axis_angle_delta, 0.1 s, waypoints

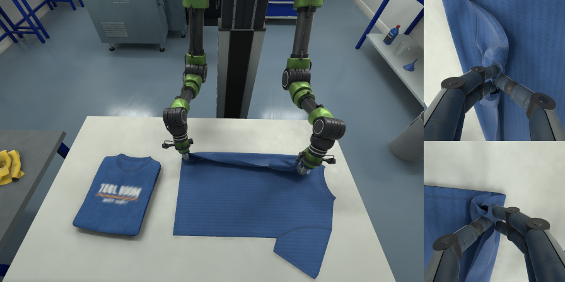R 512 -280 860, -23 1 -97, -95 -24 22, 0, tips 0 -10 146, 12 5 147, -12 6 148. L 610 217 914, -23 1 -97, 93 -28 -22, 0, tips 0 8 145, 12 -3 147, -12 -3 146. Base. Camera 1029 -154 1677, -58 0 -81, 0 100 0

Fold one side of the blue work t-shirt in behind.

right position: 0.6 0.0 -0.8; rotation: 0.09 1.00 0.00 1.1; thumb: 0.0 1.8 -0.9; index: 0.0 -1.3 -0.7; middle: 0.0 -1.5 -0.7
left position: 1.9 0.0 -2.3; rotation: -0.10 -0.99 0.03 1.4; thumb: 0.0 -1.5 -0.7; index: 0.0 1.3 -0.7; middle: 0.0 1.1 -0.6
base: 0.0 0.0 0.0
